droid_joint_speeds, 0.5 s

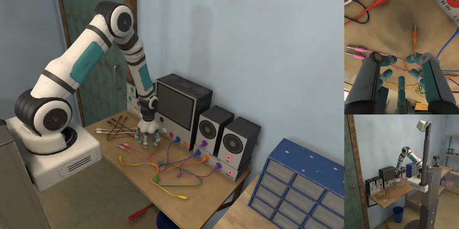R joints -6 45 116 0 18 116, 508 48 81, 1 0 -100, -34 -94 0, 47, tips 0 -31 146, 30 -10 146, 18 25 147, -19 26 147, -30 -10 146. Torso joints 894. Base. Camera -96 -623 853, 63 55 -55, 69 -72 7

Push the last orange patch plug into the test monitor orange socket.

[0.08, -0.05, 0.32, -0.30, -0.77, -0.51, 0.88, 0.000, 0.021, 0.000, -0.020, 0.006, 0.000, -0.011, -0.017, 0.000, 0.013, -0.016, 0.000, 0.020, 0.006, 0.000, 0.000, 0.000, 0.000, 0.000]
